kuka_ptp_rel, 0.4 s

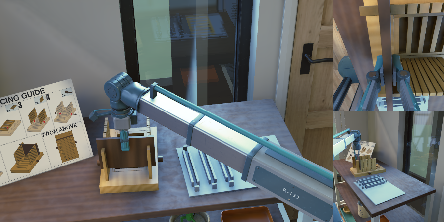R joints 43 98 166 160 0 -99 -38, 621 -528 167, 0 1 -100, -9 -100 -1, 9. Torso joints 649. Base. Camera 591 770 1208, -7 -81 -58, -99 12 -4

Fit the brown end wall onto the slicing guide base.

PTP_REL {A1 0.00, A2 -0.64, A3 -0.5, A4 -0.5, A5 0.00, A6 0.64, A7 0.00}
GRIP(0.4)
